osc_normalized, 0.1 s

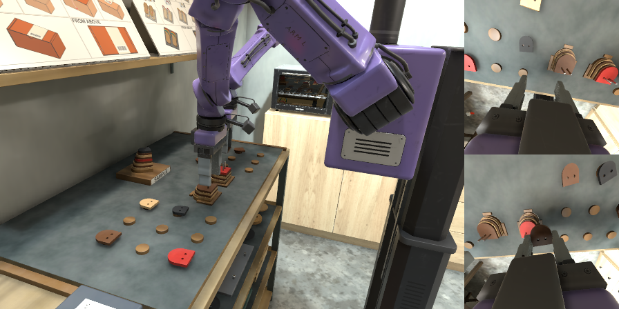R 430 -71 114, 0 0 -100, 11 -99 0, 41. L 393 135 110, 1 -1 -100, 3 -100 1, 58. Base. Camera 120 809 443, 29 -89 -36, -95 -32 4

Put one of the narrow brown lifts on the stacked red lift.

[-0.004, 0.037, -0.008, 0.011, -0.005, -0.035, 0.17, -0.026, 0.145, -0.019, -0.010, 0.003, 0.010, -0.24, 0.000, 0.000, 0.000]
